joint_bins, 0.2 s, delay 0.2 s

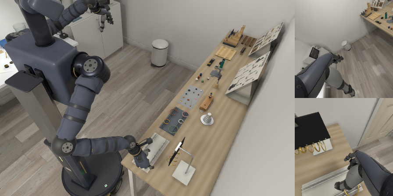R joints -64 2 38 113 9 -43 135, 26 -530 893, 59 -17 -79, -70 -60 -40, 53, tips 15 0 124, 15 93 126, 6 43 74, -10 40 65, -22 39 60. L joints 78 18 -54 104 46 -112 62, 546 43 1322, 0 0 -100, -100 0 0, 96, tips 15 12 123, 21 -106 124, 4 -106 125, -13 -107 122, -28 -104 102. Torso joints 899. Base. Camera -421 -689 1945, 61 27 -74, 43 -90 3

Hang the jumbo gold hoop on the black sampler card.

151 136 115 127 117 65 131 140 128 128 128 128 128 128 128 128 128 128 128 128 128 128 128 128 128 128 128 128 128 128 255 128 128 128 128 128 128 128 128 128 128 128 128 128 128 128 128 128 128 128
